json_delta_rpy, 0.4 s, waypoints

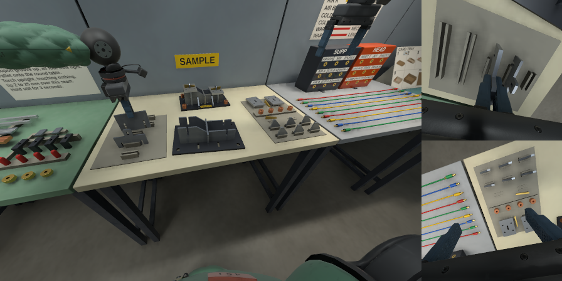R 643 -533 290, 0 0 -100, 0 100 0, 110. L 643 213 111, 0 0 -100, -98 -18 0, 6. Camera 143 -13 389, 73 -12 -67, -16 -99 0

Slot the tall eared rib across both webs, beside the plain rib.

{"right": {"position": {"x": 0.3, "y": -1.4, "z": -0.9}, "rotation": {"roll": 0.0, "pitch": -0.1, "yaw": 0.0}}, "left": {"position": {"x": -16.3, "y": -81.8, "z": 44.8}, "rotation": {"roll": 0.2, "pitch": 0.0, "yaw": 30.1}, "grip": 0.00}}
